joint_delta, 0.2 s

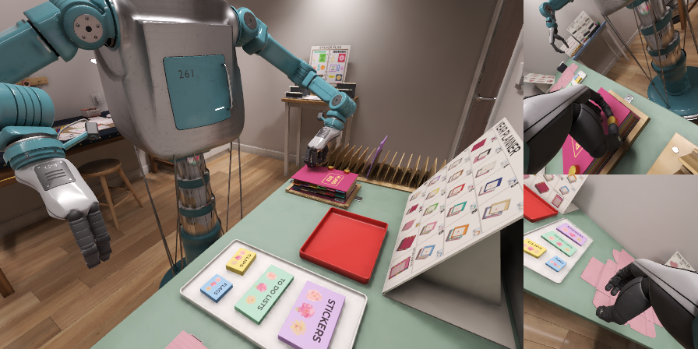R joints -16 63 10 122 46 -60 29, 396 -404 163, 0 0 -100, 100 0 0, 33, tips 15 23 124, 21 71 125, 4 71 125. L joints 26 57 -44 96 93 -64 -77, 358 270 52, 0 1 -100, 5 100 1, 4, tips 17 -32 106, 20 -60 108, 7 -44 67. Torso joints 387. Base. Camera 794 -447 427, -63 64 -44, 72 69 -2

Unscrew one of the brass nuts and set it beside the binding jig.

R503500498500499499501501t500500500i500500500m500500500 L401562531599392696800496t502493496i501510495m500500499
